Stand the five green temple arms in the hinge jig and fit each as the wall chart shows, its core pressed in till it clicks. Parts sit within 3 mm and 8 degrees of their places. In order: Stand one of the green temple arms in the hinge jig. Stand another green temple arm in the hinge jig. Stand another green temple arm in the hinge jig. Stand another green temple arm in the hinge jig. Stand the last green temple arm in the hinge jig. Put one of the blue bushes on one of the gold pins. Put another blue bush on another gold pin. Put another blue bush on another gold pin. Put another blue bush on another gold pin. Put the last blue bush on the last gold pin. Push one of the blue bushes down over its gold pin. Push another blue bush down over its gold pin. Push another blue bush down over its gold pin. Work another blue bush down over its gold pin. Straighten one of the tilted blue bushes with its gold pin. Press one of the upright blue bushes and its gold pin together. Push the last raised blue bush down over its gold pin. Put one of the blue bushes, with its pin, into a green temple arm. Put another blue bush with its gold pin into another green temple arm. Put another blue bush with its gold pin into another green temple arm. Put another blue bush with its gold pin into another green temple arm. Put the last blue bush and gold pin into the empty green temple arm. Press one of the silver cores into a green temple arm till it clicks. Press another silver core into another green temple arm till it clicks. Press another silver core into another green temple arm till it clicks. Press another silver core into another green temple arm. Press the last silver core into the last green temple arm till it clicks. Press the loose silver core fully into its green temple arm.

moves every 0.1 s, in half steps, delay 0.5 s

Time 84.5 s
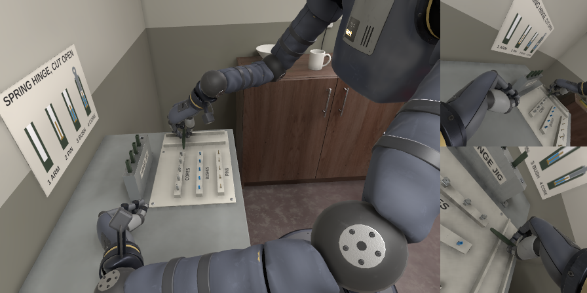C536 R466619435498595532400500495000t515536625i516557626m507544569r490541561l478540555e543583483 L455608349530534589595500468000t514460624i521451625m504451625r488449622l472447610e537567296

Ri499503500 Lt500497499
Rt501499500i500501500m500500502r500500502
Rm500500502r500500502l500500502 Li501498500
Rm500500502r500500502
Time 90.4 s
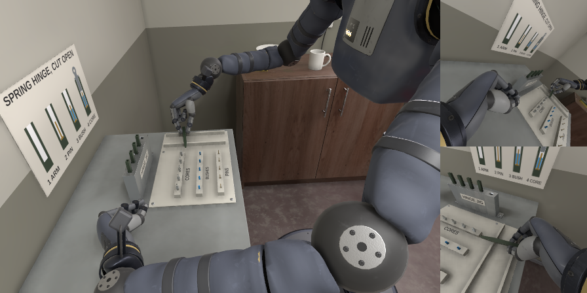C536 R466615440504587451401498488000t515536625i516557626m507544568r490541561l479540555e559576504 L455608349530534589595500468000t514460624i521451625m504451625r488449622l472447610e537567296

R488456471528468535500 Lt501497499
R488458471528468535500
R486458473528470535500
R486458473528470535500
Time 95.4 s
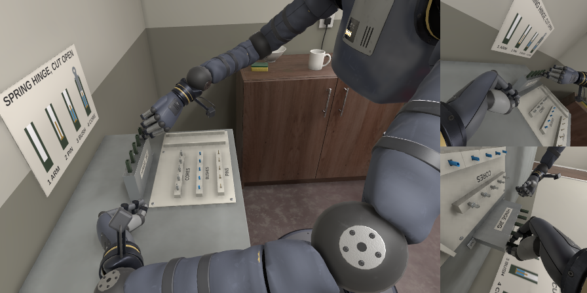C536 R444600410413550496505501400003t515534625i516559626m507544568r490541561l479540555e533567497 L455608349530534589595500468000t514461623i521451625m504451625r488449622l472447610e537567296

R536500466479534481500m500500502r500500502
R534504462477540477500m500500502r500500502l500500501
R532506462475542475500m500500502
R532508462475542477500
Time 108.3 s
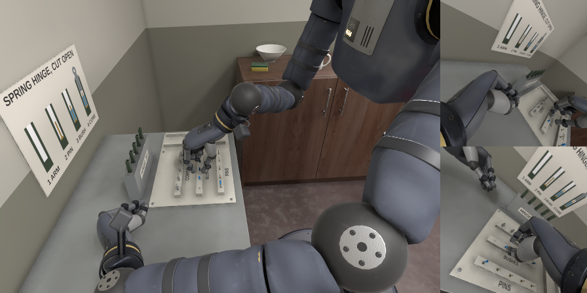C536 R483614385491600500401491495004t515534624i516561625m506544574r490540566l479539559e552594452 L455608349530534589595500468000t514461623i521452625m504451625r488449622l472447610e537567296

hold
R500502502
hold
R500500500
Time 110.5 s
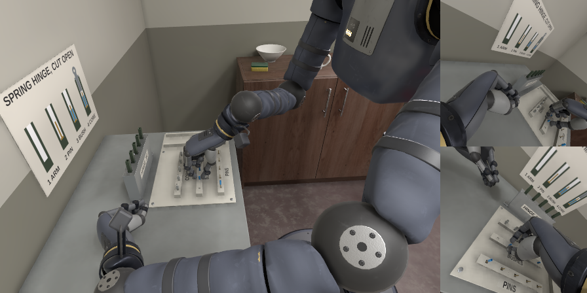C536 R483618385491600500401491495000t515538624i516558625m506544574r490540566l479539559e553595453 L455608349530534589595500468000t514461623i521452625m504451625r488449622l472447610e537567296

Rm500500498
Rr500500499
hold
hold
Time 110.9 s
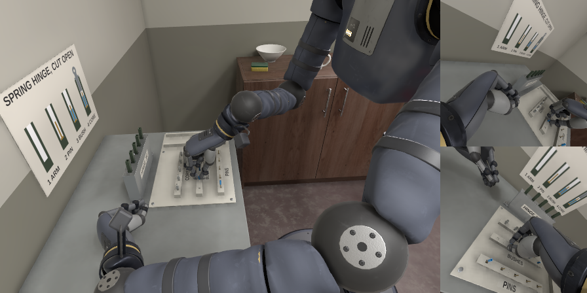C536 R483618385491600500401491495000t515540625i516557626m506544574r490540566l479539559e553595453 L455608349530534589595500468000t514461623i521452625m504451625r488449622l472447610e537567296

R502494500i500498499
R504490500
R514484499i500499499
R530478500
R544480504
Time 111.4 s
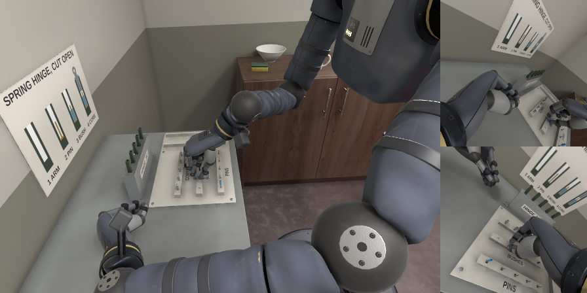C536 R483618385491600500401491495000t515540625i516557626m506544572r490540564l478539558e553595453 L455608349530534589595500468000t514461623i521452625m504451625r488449622l472447610e537567296

R550486505
R544494504
R530500502e515502509
R516504501e506500508
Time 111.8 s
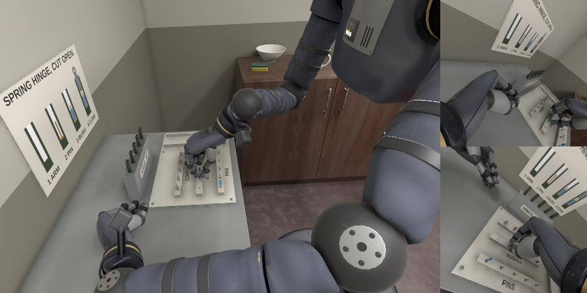C536 R486615385491600499401491495000t515540625i516557625m506544572r490540564l478539558e554595453 L455608349530534589595500468000t514461623i521452625m504451625r488449622l472447610e537567296

R506504500e502500504
R502502500
hold
hold
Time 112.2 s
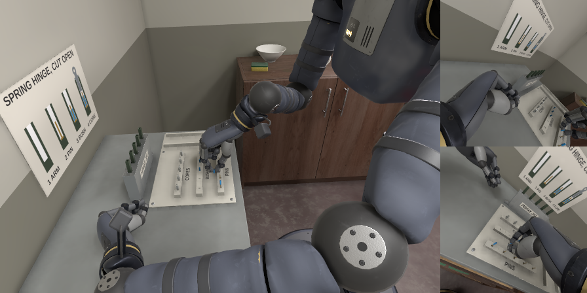C536 R495613386491600499401491495000t515540624i516557625m506544572r490540564l478539558e560596455 L455608349530534589595500468000t514461623i521452625m504451625r488449622l472447610e537567296

hold
hold
R502500500
R506500500
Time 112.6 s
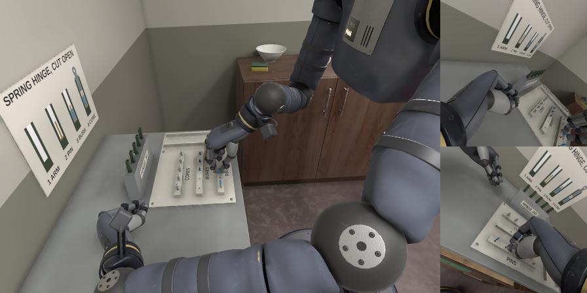C536 R496614386491600500401491495000t515540624i516557625m506544572r490540564l478539558e560596455 L455608349530534589595500468000t514461623i521452625m504451625r488449622l472447610e537567296

hold
hold
R500500502
hold
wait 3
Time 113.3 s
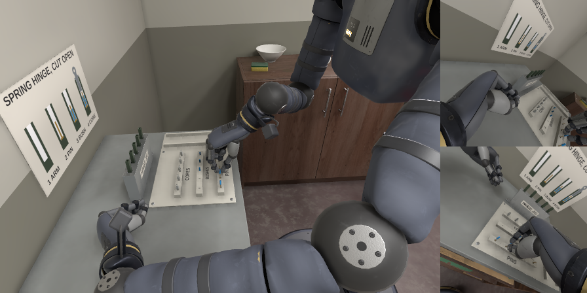C536 R497614386491600500401491495000t515540624i516557625m506544572r490540564l478539558e560596455 L455608349530534589595500468000t514461623i521452625m504451625r488449622l472447610e537567296

R500502500
R500506500
R500508500
R500506500
R500504500
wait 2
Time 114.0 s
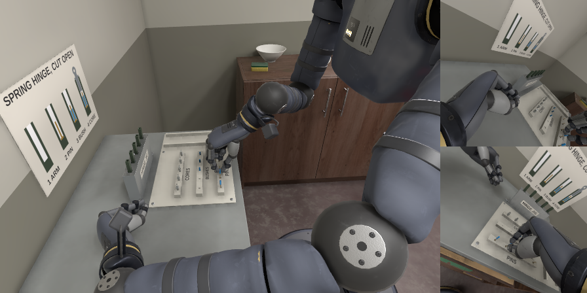C536 R497614386491600500401491495000t515540624i516557625m506544572r490540564l478539558e561596455 L455608349530534589595500468000t514461623i521451625m504451625r488449622l472447610e537567296

hold
hold
hold
Rt501501500
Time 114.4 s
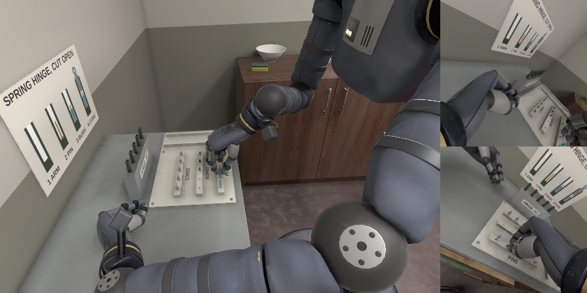C536 R497615386491600500401491495000t515540624i516557625m506544572r490540564l478539558e561597456 L455608349530534589595500468000t514461623i521451625m504451625r488449622l472447610e537567296

Rt500499500i500499500
Rt500498500i500502500
Rt500497500i500503500
Rt500497500i499504500
Rt500495500m500500501r500500501
Ri500501501l500500501
Rr500500501 Li500499500
Rm500499501
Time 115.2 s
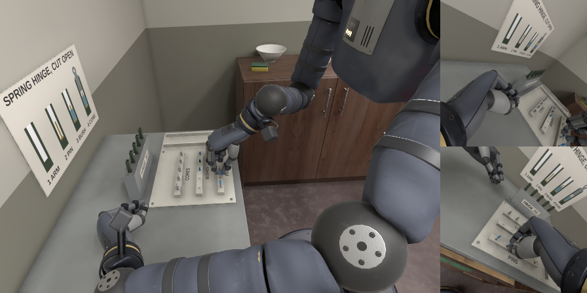C536 R497615386491600500401491495000t515538625i516558625m506544572r490540564l478539558e561597456 L455608349530534589595500468000t514461623i521451625m504451625r488449622l472447610e537567296

hold
R500498500m500500501
R500492500
R496486502
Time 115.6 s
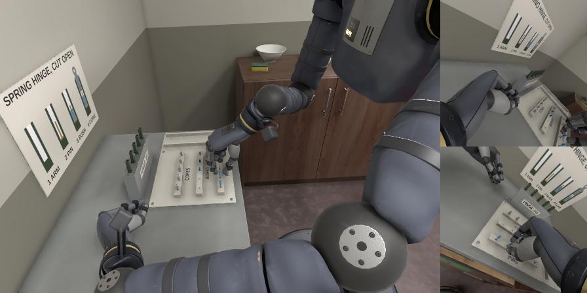C536 R497615386491600500401491495004t515533625i516560626m506544574r490540565l478539559e561597456 L455608349530534589595500468000t514461623i521452625m504451625r488449622l472447610e537567296

R488482507
R475486515
R459492524
R450498529
R450500529e465490524
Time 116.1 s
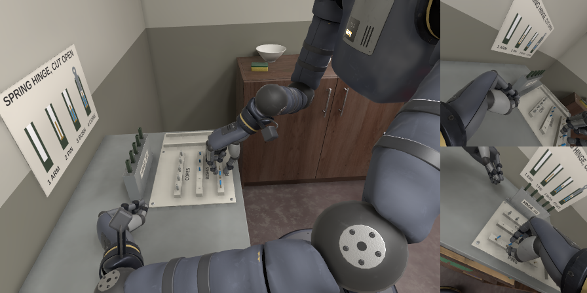C536 R497614386491600500401491495003t515533625i516560626m506544574r490540566l478539559e560596455 L455608349530534589595500468000t514461623i521452625m504451625r488449622l472447610e537567296

R459500522e462486530 Li501498500
R475502513e471488524
R488502507e485492515
Re494496508
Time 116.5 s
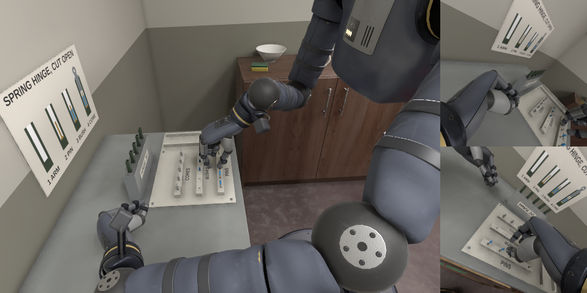C536 R490612390491600500401491495003t515533625i516560626m506544575r490540566l478539559e556595457 L455608349530534589595500468000t514461623i521452625m504451625r488449622l472447610e537567296

hold
hold
hold
hold
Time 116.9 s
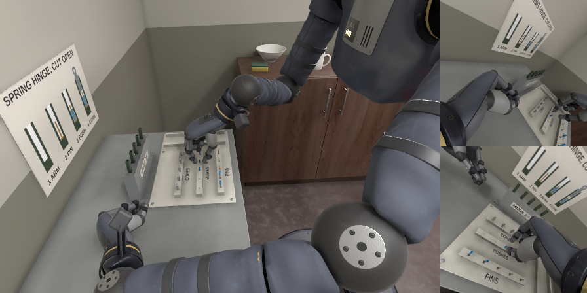C536 R482612394491600500401491495003t515533625i516560626m506544575r490540566l478539559e550593462 L455608349530534589595500468000t514461623i522452625m504451625r488449622l472447610e537567296

R500506500
R500510500 Li500498500
R500516500
R502520500
R502518500
R500516500
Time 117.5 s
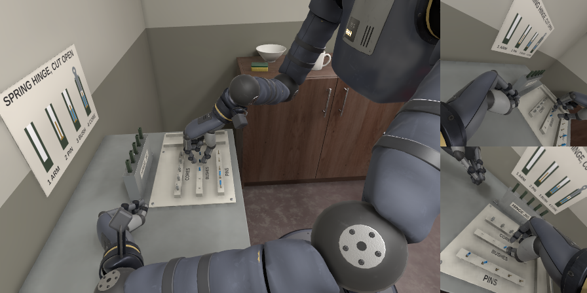C536 R482613394491600500401491495003t515533625i516560626m506544575r490540566l478539559e550593462 L455608349530534589595500468000t514461623i522452625m504451625r488449622l472447610e537567296

R500512500
R500508500
Li500498500
hold
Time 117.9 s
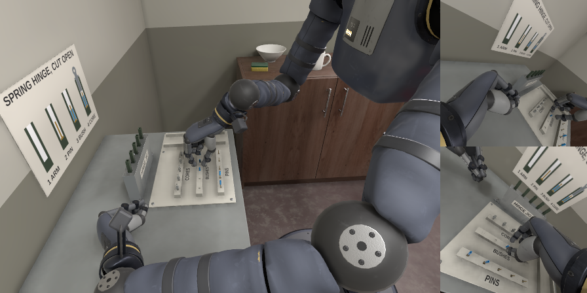C536 R482616394491600500401491495003t515533625i516560626m506544575r490540566l478539559e551593463 L455608349530534589595500468000t514461623i522452625m504451625r488449622l472447610e537567296

hold
hold
hold
R498500502
